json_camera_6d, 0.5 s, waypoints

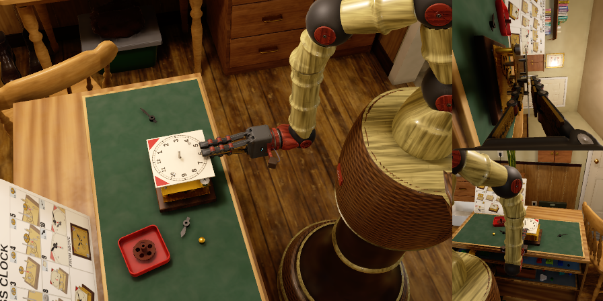R -52 2 1347, -97 18 -18, 5 -57 -82, 15. Base. Camera 1220, 3 -57 -82
{"arm": {"position": [-0.052, 0.002, 1.347], "rotation": [0.248, 0.800, -0.546, 0.046, -0.572, -0.819], "gripper": 0.015}, "base": [0.000, 0.000, 0.000]}

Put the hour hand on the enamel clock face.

{"arm": {"position": [-0.011, -0.012, 1.343], "rotation": [0.199, 0.786, -0.586, -0.056, -0.587, -0.807], "gripper": 0.030}, "base": [0.000, 0.000, 0.000]}
